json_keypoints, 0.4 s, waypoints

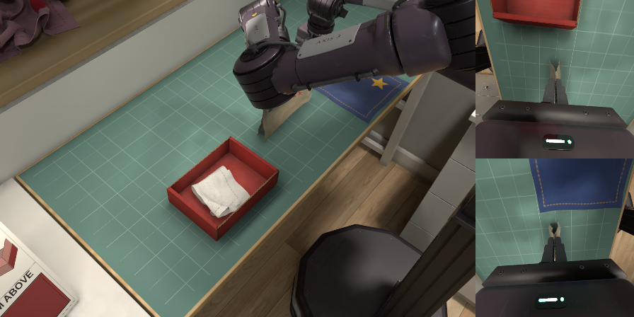R 465 -115 120, 0 1 -100, -100 0 0, 2. L 461 86 118, -1 0 -100, 100 0 -1, 2. Base. Camera -25 783 979, 39 -47 -79, -74 -67 3
{"right": {"points": [464.7, -115.5, 239.9, 476.4, -114.6, 120.0, 454.1, -114.6, 119.9]}, "left": {"points": [461.3, 86.0, 237.9, 471.8, 85.8, 117.8, 449.4, 85.7, 118.0]}, "base": [0.0, 0.0, 0.000]}

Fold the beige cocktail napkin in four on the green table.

{"right": {"points": [461.7, -117.0, 252.3, 473.1, -116.7, 132.2, 448.5, -116.7, 132.4]}, "left": {"points": [460.4, 86.8, 252.4, 472.3, 86.6, 132.3, 446.7, 86.5, 132.5]}, "base": [0.0, -0.1, 0.000]}
